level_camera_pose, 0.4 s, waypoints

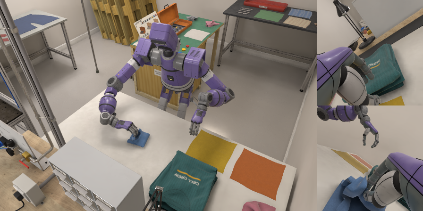R -176 1203 1072, 56 81 -18, 77 -59 -25, 1, tips 16 42 122, 20 58 125, 4 58 125, -12 53 121. L 194 1104 996, -13 94 -31, 38 34 86, 34, tips 14 -23 124, 21 -72 126, 4 -71 126, -13 -72 122. Base. Camera 2067, -1 67 75, 100 2 0
R456801518556581482577441475001t500500500i500500500m500500500r500500500 L549776499487594469538534586034t500500500i500500500m500500500r500500500 B500500500

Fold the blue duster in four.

R451808520561577480573436476000t500507497i500492497m500497498r500501500
